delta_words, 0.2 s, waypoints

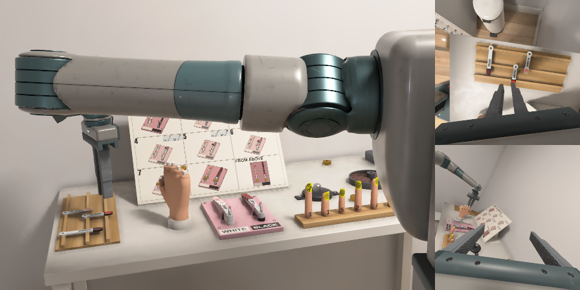R 517 156 1238, -90 7 44, 38 -40 84, 128. L -286 414 1162, 0 100 0, -50 0 87, 20. Camera 498, -1 26 97, 100 4 0

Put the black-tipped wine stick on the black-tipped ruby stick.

R right 0 tipaway 0 L left 30 down 26 near 77 cw 16
